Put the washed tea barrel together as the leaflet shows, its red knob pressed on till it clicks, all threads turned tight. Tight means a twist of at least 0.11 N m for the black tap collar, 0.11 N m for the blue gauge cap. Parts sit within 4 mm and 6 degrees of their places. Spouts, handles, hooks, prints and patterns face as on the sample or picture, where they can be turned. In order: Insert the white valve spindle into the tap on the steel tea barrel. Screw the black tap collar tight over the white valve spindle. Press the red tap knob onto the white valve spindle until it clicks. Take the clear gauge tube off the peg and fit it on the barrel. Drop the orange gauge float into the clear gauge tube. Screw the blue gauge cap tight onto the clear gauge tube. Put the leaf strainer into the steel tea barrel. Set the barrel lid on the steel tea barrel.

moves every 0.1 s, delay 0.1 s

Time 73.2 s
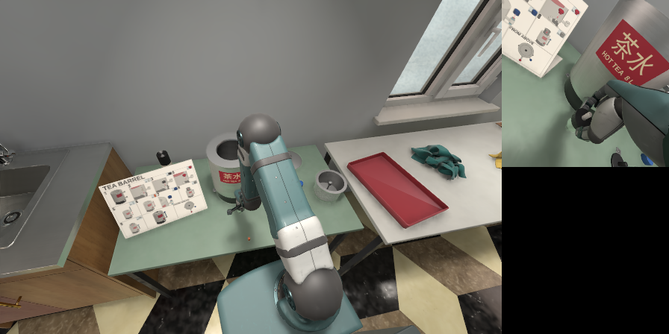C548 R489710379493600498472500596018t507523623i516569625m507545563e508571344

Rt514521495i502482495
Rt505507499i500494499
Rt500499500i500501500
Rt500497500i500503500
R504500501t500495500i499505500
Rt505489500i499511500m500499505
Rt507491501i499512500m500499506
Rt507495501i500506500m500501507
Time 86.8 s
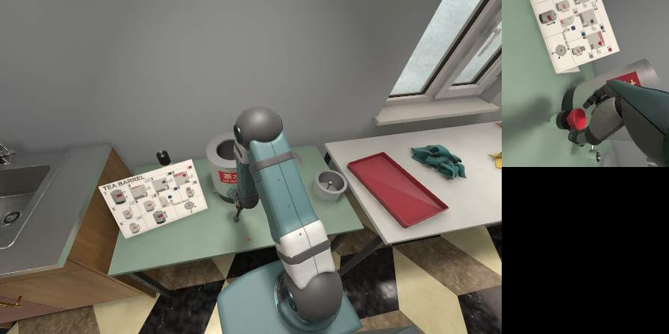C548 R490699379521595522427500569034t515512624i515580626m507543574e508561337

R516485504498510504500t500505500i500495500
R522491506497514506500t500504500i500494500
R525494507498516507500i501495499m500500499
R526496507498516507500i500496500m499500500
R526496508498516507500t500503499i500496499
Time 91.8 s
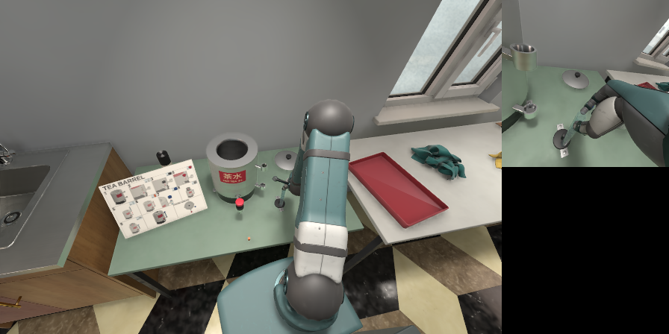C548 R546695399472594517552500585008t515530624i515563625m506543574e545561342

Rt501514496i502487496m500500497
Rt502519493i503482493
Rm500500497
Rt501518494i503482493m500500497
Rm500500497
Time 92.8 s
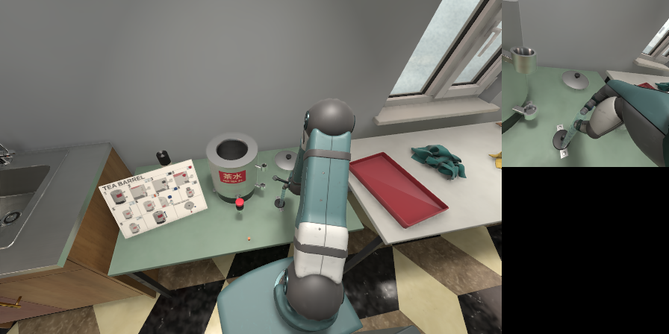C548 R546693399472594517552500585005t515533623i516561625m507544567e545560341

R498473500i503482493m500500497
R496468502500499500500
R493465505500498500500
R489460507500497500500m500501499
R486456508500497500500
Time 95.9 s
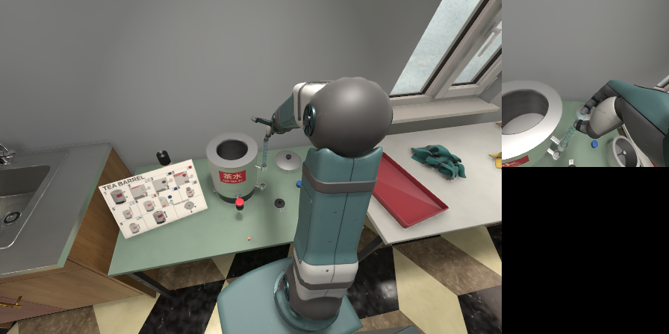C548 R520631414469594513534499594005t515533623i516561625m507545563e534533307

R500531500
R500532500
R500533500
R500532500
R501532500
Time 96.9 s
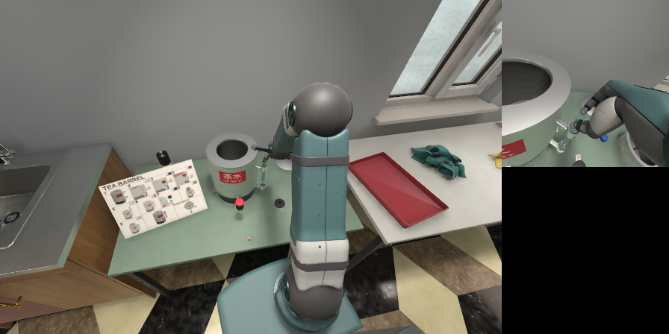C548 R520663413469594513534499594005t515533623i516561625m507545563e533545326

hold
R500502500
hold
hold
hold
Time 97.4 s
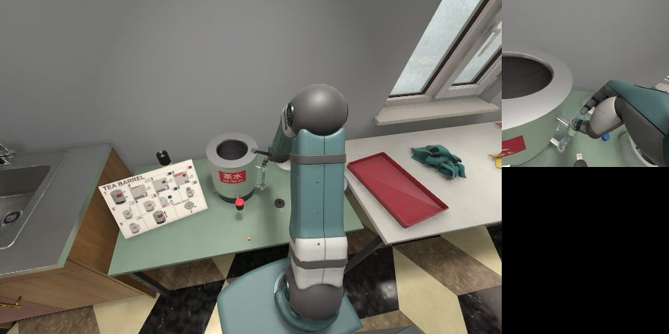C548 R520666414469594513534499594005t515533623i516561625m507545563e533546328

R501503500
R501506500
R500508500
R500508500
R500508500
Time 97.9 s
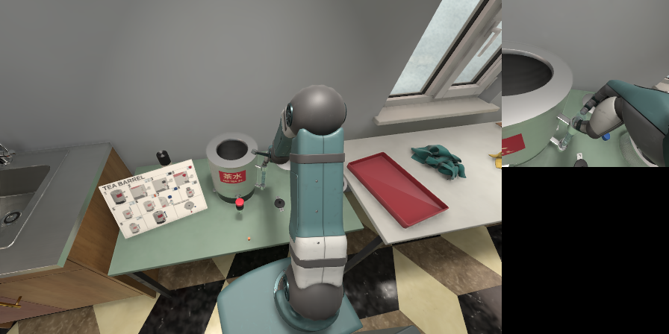C548 R520668414469594513534499594005t515533623i516561625m507545563e532547330

R500507500
R500505500
hold
Rt503517494
hold
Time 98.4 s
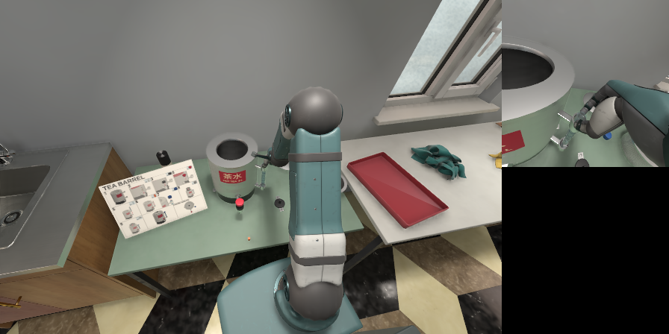C548 R520672414469594513534499594005t515533623i516561625m507545563e532549332

hold
Rt500509497i501491497
Rt499500500i500500501
Rt499498500i500502500
Rt499496500i500504500
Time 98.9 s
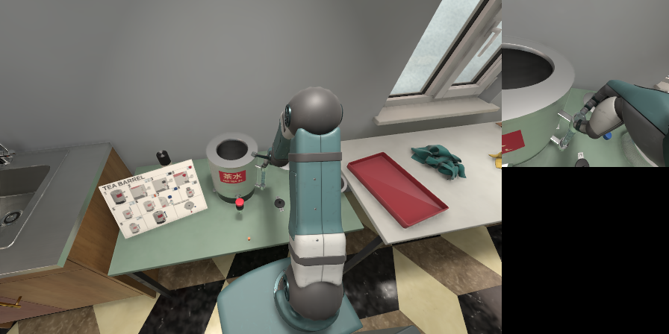C548 R520672414469594513534499594006t516532623i515561625m507545563e532549332

Rt500493500i500507500m500500502
Rt500493500i500508500m500499505
Ri500505500m500500506
Rt500498501m499500506
Rm499500506
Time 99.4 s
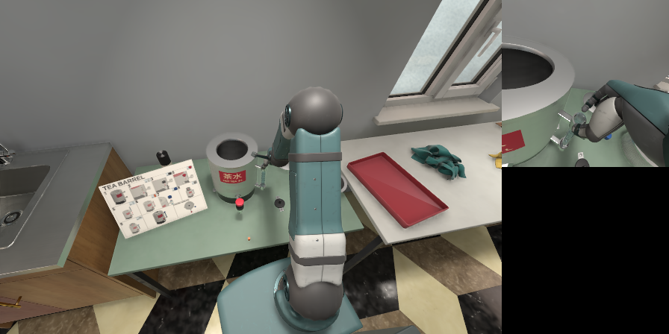C548 R520672413469594513534499594017t515524624i516570625m507544566e532549332

Rm500499505
Rm500500502
Rm500500502
Rm500500501
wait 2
R500491497t500504499i500496500
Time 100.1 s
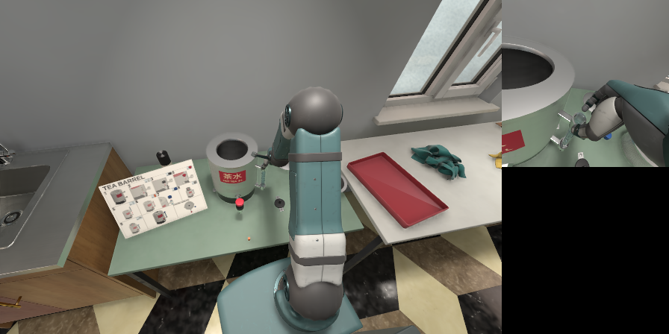C548 R520672414469594513534499594019t515523625i516571625m506543574e532549332

R500483491
R499486475t500503500
R499495460500499500500t500505499i500497499
R498502453t500499500i500501500
R497508452500499500500t500506499i500493499m500500499
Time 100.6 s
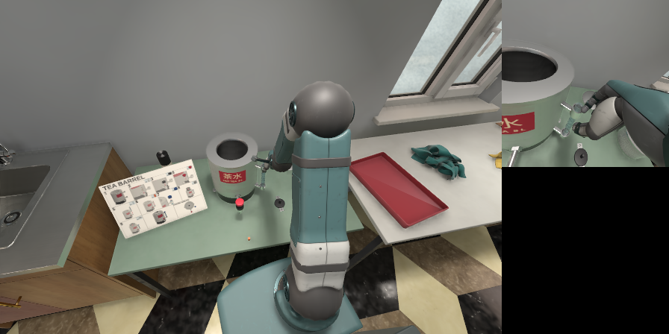C548 R520667401469594513533498594012t515528624i516566625m506543574e533543324

R495517455499498500500t501512497i501487497m500500497
R493526459499498500500t501518494i502481494
R492534464499497500500t499495501i499505501m500500501
R492538469499497500500
R492540472499497500500t499487504i498513504
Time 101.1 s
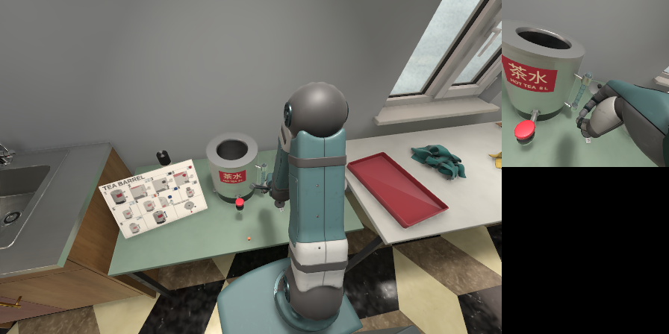C548 R517679379469594511530499595000t515536622i516558623m506543573e531544325

R491542474499497500500
R491543475500497500500
R491543476500497500500
R491543476500496500500
R492543475499496500500
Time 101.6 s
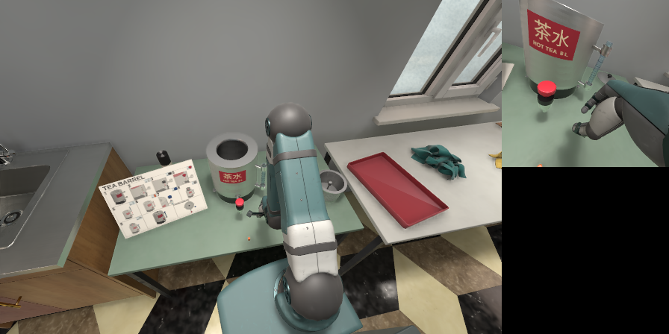C548 R513702365468594509524499597013t515527625i515566626m506543574e525564344

R492542475499496500500
R492541476500496500500
R493536479500496500500
R494530482500497500500
R496520488500498500500
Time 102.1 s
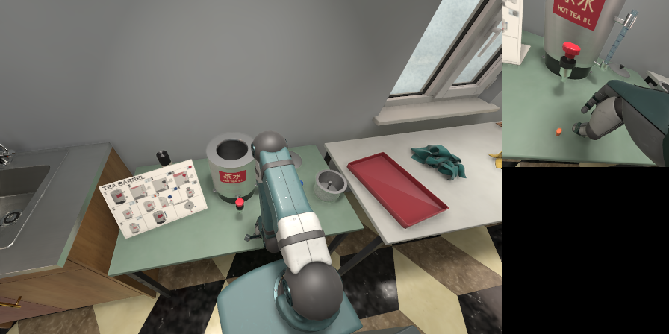C548 R509723352468595506517500599013t515526625i515566626m506543574e517592356

R498510494500499500500
R499504498
hold
hold
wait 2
R493507501500498500500
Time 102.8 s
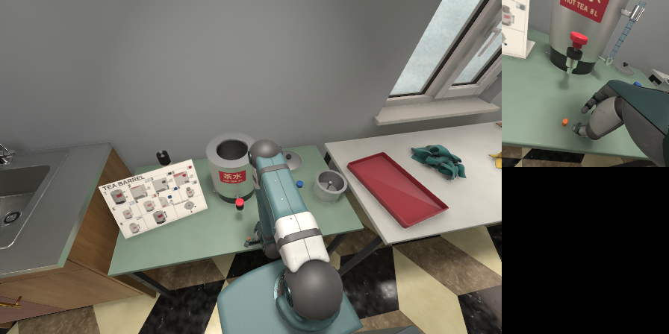C548 R508728350468594505515500599013t515526625i515566626m506543574e514600357

R487515502500495500500
R485518502500495500500
R488518501500496500500
R493517500
R497514500
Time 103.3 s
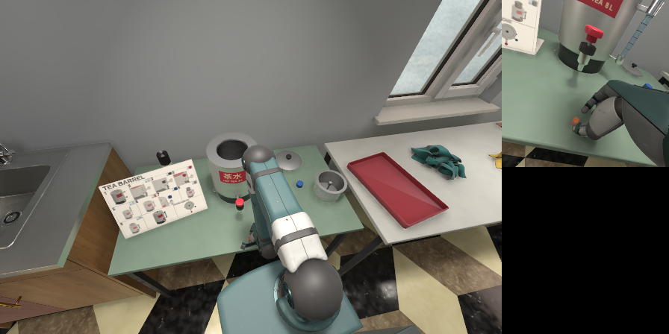C548 R503735350467594503509500600013t515526625i515566626m506543574e509606356

R499508500
hold
hold
Rt500507500i500494500
hold
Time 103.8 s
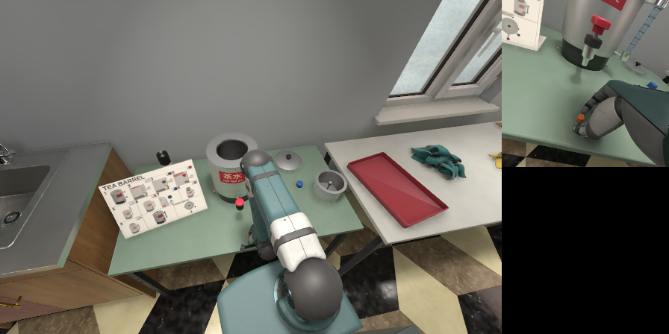C548 R502739351467594503508500600013t515527625i515566626m506543574e508610356

Ri500494500
Rt500506500i501494500
Rt500505500i501494500
Rt500505500i501494500
Rt501503498i501496498
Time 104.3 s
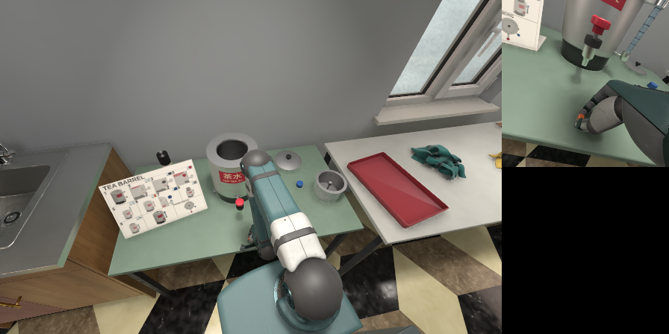C548 R502739351467594503508500600001t515535625i516559626m506543574e508610356

Rt501507497i501492497m500500498
Rt501509496i501491496m500500497
Rt501510497m500500497
Rm500500497
Rm500500497
Rt501509498m500500497
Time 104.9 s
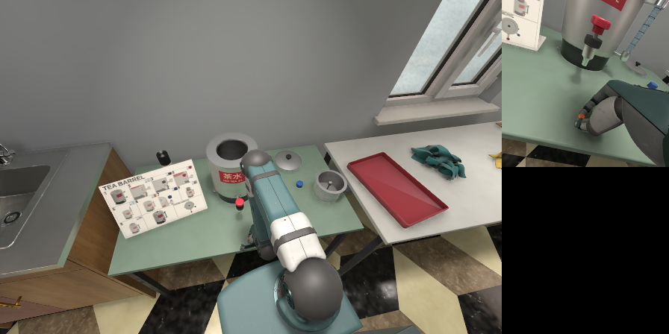C548 R502739351467594503508500600000t515535624i516558625m506544570e508610356

R500498500
R500489501m500500497
R502479503
R506469508500503500500
R509462515500505500500m500500497
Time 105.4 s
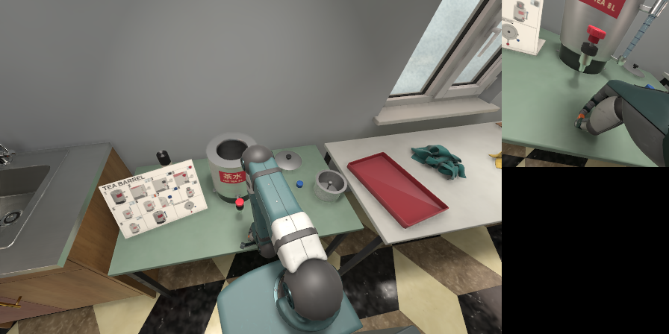C548 R502734351467594503508500600000t515535625i516558625m507544567e509605356

R512458520500506500500
R514457523500506500500
R515457525500506500500t501509497m500501498
R515457526500506500500
R513458528500506500500
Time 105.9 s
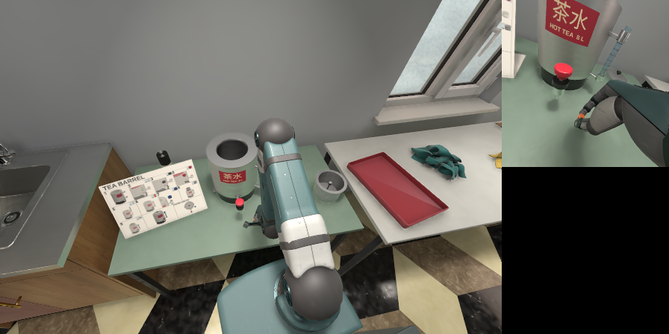C548 R509710363468594507520500598001t515535624i516558625m507545563e519578351

R512460531500505500500
R511462534500504500500
R510463536500504500500
R509464537500503500500
R508466539500503500500
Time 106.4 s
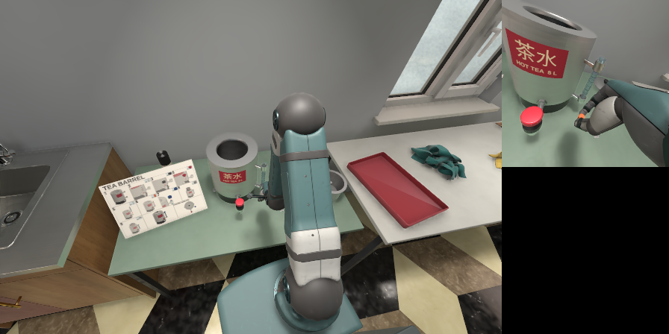C548 R515689381468594509528500596001t515536624i516558625m507545563e528555337

R507467540500503500500
R507467540
R507467540500502499500
R507469540500502500500
R506474537501502500500
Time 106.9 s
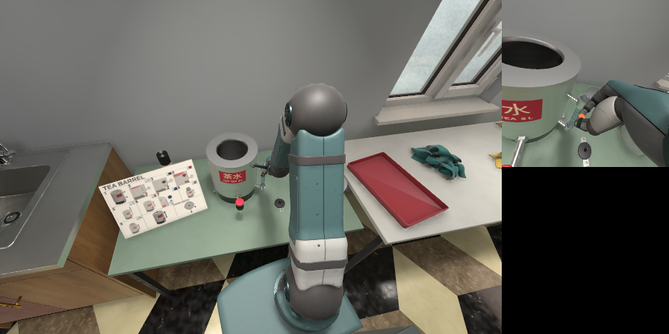C548 R518671403469595510532500595001t515536624i516558625m507545563e531545327

R505480531
R503492519500501500500
R502502508
R501505502
hold
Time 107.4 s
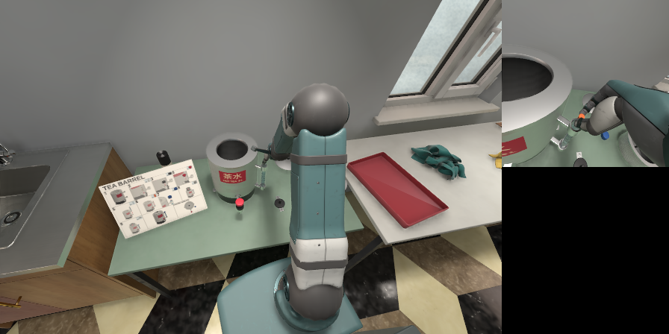C548 R520665414469594511534500594001t515536624i516558625m507545563e533545327

hold
hold
hold
R500503499
R500506499
R500507499
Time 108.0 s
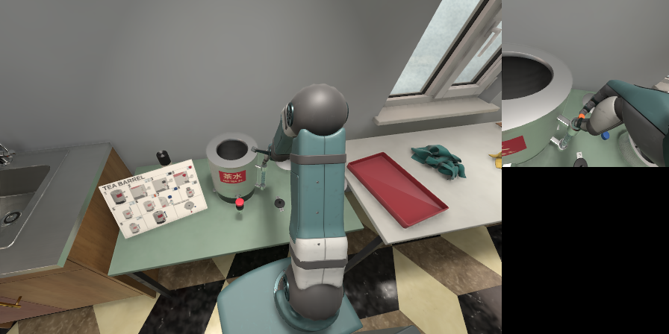C548 R520666413469594511534500594001t515536624i516558625m507545563e533546328

R500506500
hold
hold
hold
Rt501504499i501495499
Rt500501500i500499500
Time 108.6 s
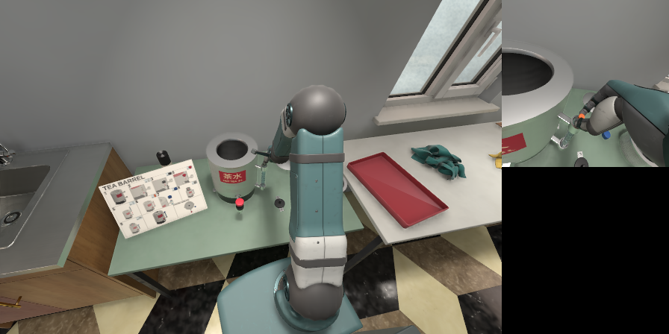C548 R520668413469594511534500594001t515536624i516558625m507545563e532547330

Rt500498500i500502500
Rt500496500i499504500
Rt500494499i499506499m500500502
Rt500495500m500497504
Rm500500505
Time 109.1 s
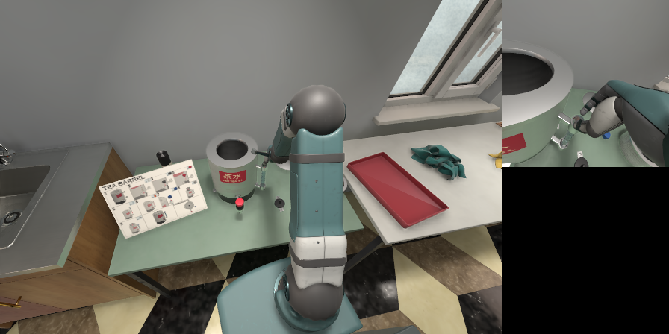C548 R520668413469594511534500594008t515531624i515563625m507545563e532547330

Ri500501500m500498506
Rm499500507
hold
Rm500501504
hold
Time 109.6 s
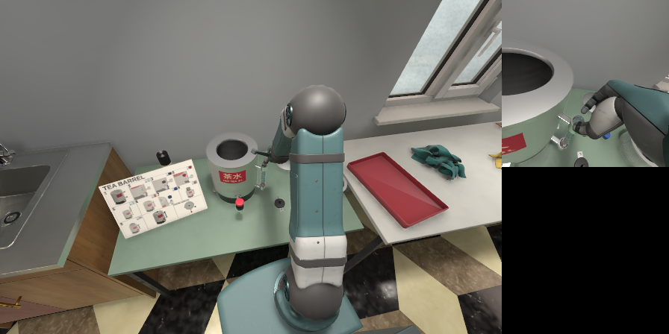C548 R520668413469594511534500594011t515528624i515565625m506543573e532547330

hold
R504495499t500488500i500512500
R510494498500501499500t500485500i500515500
R520508496500503499500
R528526496500504499500
R533537496499505498500i500502500
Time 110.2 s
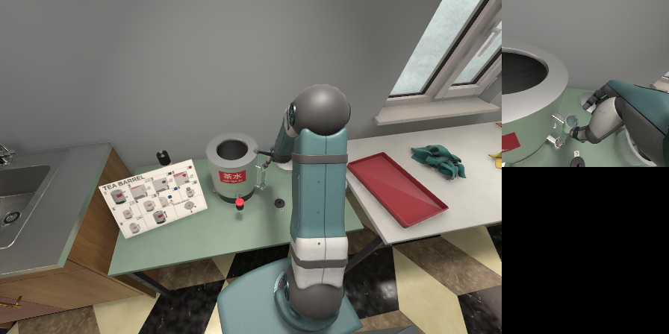C548 R524668413470595512536500593030t515516625i515578625m507544574e534547330

R534538496499505498500
R535537497499505498500
R536537499499505498500
R536537504500506498500
R536537507500506499500
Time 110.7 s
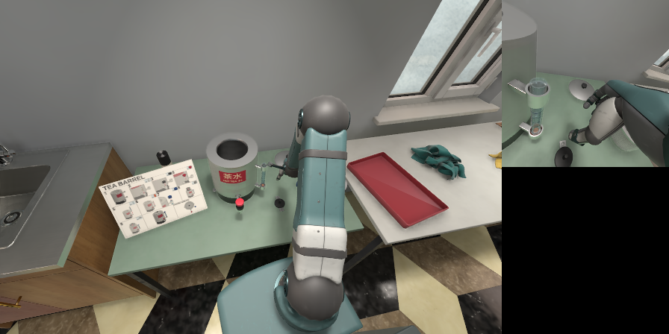C548 R542688411474596513544500590033t515513624i515580625m507544574e542559341

R535536511499505499500
R535534514499504498500
R535533517500504498500
R534533519500504498500
R534533520499503499500
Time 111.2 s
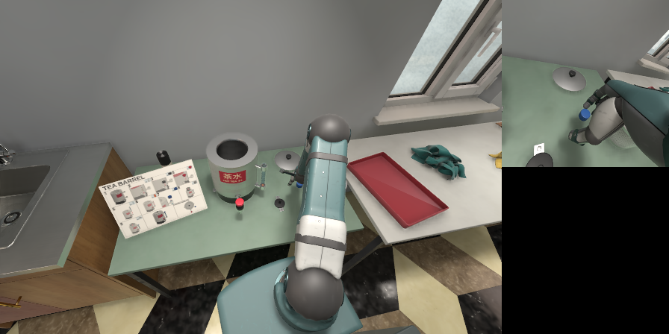C548 R560708418478596514552500585033t515513624i515580625m507544574e552577351

R533532520499503499500
R529528518500503499500
R524522515500502499500
R517514510
R509507505
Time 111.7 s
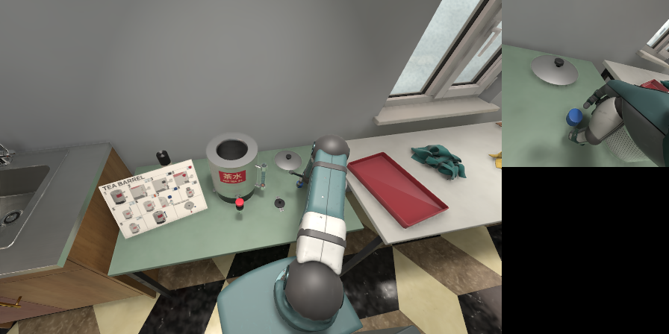C548 R575724428480597513557501582033t515513624i515580625m507544574e560596355

R504503502
R502500500501500500500
hold
R500500500500500500500
hold
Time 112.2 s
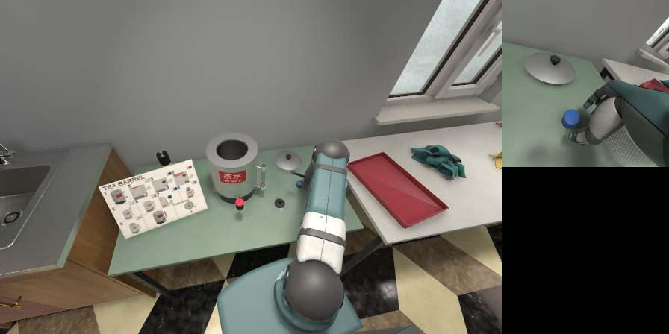C548 R578726430481597513557500582033t515513624i515580625m507544574e561599355

R500500500
hold
hold
R500506504
R499512508
R499517510500499500500
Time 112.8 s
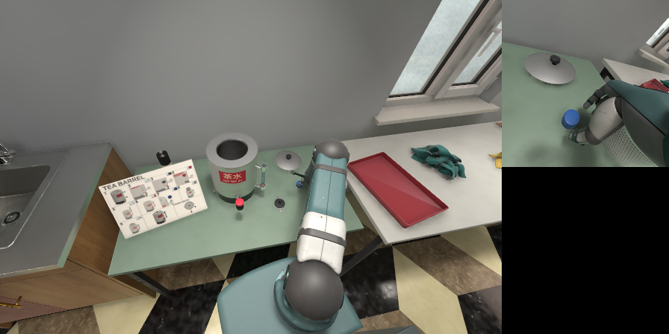C548 R578726431481597513557500582033t515513624i515580625m507544574e561600356

R499517510
R499515507
R500512503
R500511501
R500510500
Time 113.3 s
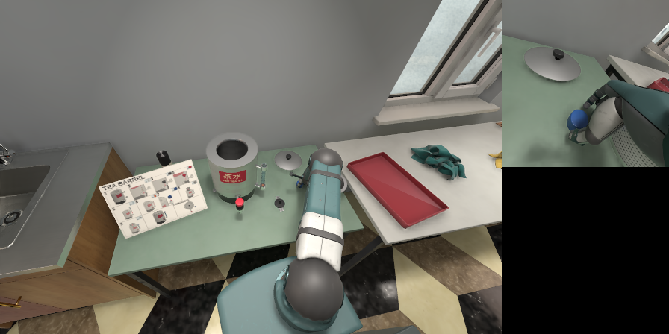C548 R577735435480597513556500583033t515513624i515580625m507544574e561610357

R500506500
hold
hold
Rt500506500i500495500
hold
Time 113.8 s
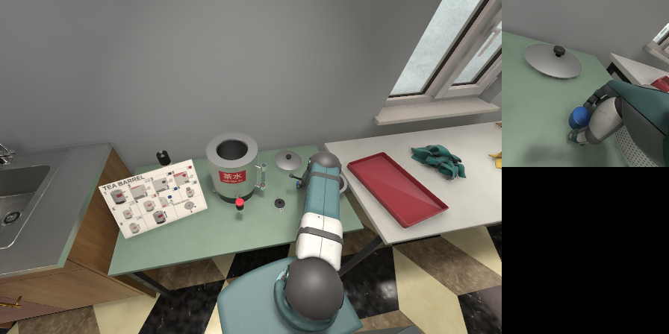C548 R577738435480597513556500583033t515513624i515580625m507544574e561613357

Ri500495500
R500500500t500504500i500495500
Rt500504500i500495500
Rt500504500i500495500
Rt500500499i500499500
Rt500505499i500495499
